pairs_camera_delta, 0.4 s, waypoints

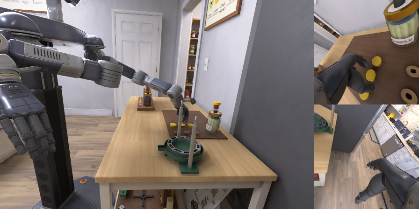R -290 87 352, -5 96 28, 87 18 -46, 96, tips 15 -12 123, 21 106 124, 4 106 125, -13 107 122, -28 104 102. L 163 109 949, -5 96 28, -57 21 -79, 58, tips 15 -10 124, 24 -83 125, 6 -83 125, -10 -40 66, -21 -39 60. Base. Camera 406, 5 -96 -28

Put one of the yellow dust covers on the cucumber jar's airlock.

R: position x=+0 y=+0 z=+1 thumb thumb_x=+0 thumb_y=+0 thumb_z=+0 | L: position x=-1 y=+19 z=+8 grip=-14 thumb thumb_x=+0 thumb_y=-7 thumb_z=+0 index index_x=-1 index_y=+9 index_z=+0 middle middle_x=+0 middle_y=+9 middle_z=+0 ring ring_x=+0 ring_y=+0 ring_z=+0 little little_x=+0 little_y=+1 little_z=-1 | base forward=+0 left=+0 turn_left=+0.0
